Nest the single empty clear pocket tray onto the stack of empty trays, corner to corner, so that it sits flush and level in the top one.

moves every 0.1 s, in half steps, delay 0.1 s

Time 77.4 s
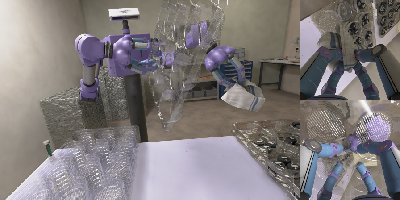C517 R504505419593529523535452420049t500466677i533501678m500535678r465500678 L590540408550581470584462537008t500516675i509500671m503488673r489501672

R461524497473508518500 L477516486490510518500
R461524497474508520500 L470524483488514521500
R461524497474508520500 L464526483487516525500
R460522494474508519500 L460524482485518524500
R460522494474508519500t499505498 L456522480485518524500
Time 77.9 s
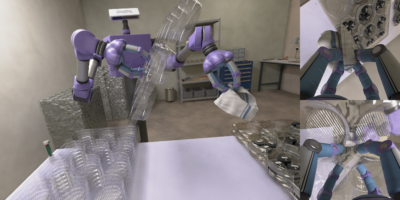C517 R493513417587549507539441429049t500467677i534500678m500535678r465501678 L581546403529585456594483529008t500516675i509500671m503488673r489501672

R458522494476508521500 L453518482485518524500
R460520494476508521500 L453516482485518524500
R458518494476508521500 L450510480483520524500
R456518493476508521500 L447502477483520524500
R456516493476508521500 L446490473481520523500
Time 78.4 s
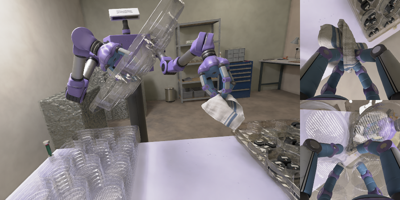C517 R481519415575565488546435439049t500467677i534500678m501535678r465501678 L567549397502580441599507512008t500516675i509500671m503488673r489501672

R457514496475508523500 L445484470480520521500
R455512495475508523500t499505498m502486494 L440490471480520521500
R456510493476508521500 L438500472484518522500
R454510492478508522500 L437516474488516521500
R454508492478508522500 L438530478491516520500
